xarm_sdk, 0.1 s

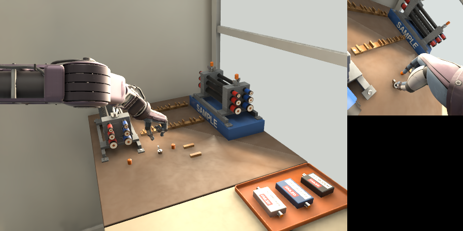R 577 -145 65, 0 0 -100, 100 -2 0, 14, tips 12 21 104, 13 59 105, 6 37 62, -8 34 56, -18 33 50. Base. Camera 197 -841 529, 49 75 -44, 82 -57 -7
arm.set_servo_cartesian([576.7, -145.1, 64.9, -179.9, 0.0, 88.9])
arm.set_gripper_position(152)
arm.move_thumb(12.2, 20.6, 104.5)
arm.move_index(12.7, 58.6, 105.3)
arm.move_middle(5.6, 36.5, 62.4)
arm.move_ring(-8.3, 33.7, 55.7)
arm.move_little(-17.5, 33.0, 49.9)
base.move(0.0, 0.0, 0.0)

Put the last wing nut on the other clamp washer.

arm.set_servo_cartesian([573.8, -155.7, 47.1, -180.2, 0.3, 79.4])
arm.move_thumb(12.4, 20.4, 104.5)
arm.move_index(12.7, 58.1, 105.3)
arm.move_ring(-8.3, 33.6, 55.6)
arm.move_little(-17.3, 33.0, 50.0)
base.move(0.0, -0.1, 0.0)
